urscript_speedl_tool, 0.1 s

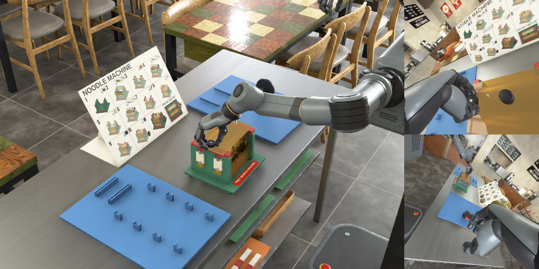R 535 828 2004, 1 100 1, -82 1 -57, 31, tips 17 23 123, 26 70 125, 6 70 125, -15 70 121. L 30 1007 1341, -1 100 -2, 99 0 -10, 20, tips 17 -30 123, 25 -65 124, 6 -68 124, -14 -62 121. Base. Camera 1172, 0 59 81, 100 0 0

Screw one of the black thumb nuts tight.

speedl(in_tool([0.000, 0.000, 0.000, 0.00, 0.00, 0.00]), a=5) # right
rq_move(174) # right
set_thumb([0.000, 0.000, 0.000]) # right
set_index([0.000, 0.000, 0.000]) # right
set_middle([0.000, 0.000, 0.000]) # right
set_ring([0.000, 0.000, 0.000]) # right
speedl(in_tool([0.008, 0.004, 0.000, -0.07, 0.05, 1.49]), a=5) # left
rq_move(241) # left
set_thumb([0.000, 0.000, 0.000]) # left
set_index([0.000, 0.000, 0.000]) # left
set_middle([0.000, 0.000, 0.000]) # left
set_ring([0.000, 0.000, 0.000]) # left
set_base([0.000, 0.000, 0.00])
